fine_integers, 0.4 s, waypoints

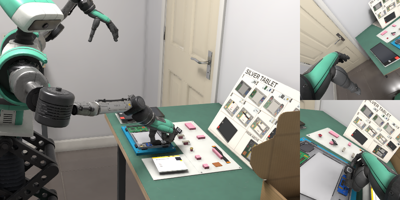R 534 -292 865, 14 13 -98, 99 -1 14, 11, tips 17 28 107, 17 65 108, 6 45 64, -10 41 58, -21 41 53. L 400 207 1167, 0 0 -100, -100 0 0, 96, tips 15 12 123, 21 -106 124, 4 -106 125, -13 -107 122, -28 -104 102. Base. Camera 83 -1512 1494, 29 90 -33, 96 -29 3
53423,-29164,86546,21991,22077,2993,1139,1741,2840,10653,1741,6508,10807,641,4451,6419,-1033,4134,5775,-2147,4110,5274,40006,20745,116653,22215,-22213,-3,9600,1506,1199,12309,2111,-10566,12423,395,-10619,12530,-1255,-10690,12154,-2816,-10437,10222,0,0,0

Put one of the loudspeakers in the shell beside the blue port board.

53423,-29236,86520,21981,22069,2981,993,1652,2844,10650,1740,6411,10809,643,4460,6421,-1063,4170,5743,-2098,4060,5343,40011,20769,116646,22217,-22211,11,9600,1504,1198,12309,2112,-10565,12424,395,-10618,12530,-1256,-10691,12154,-2816,-10436,10222,17,5,1
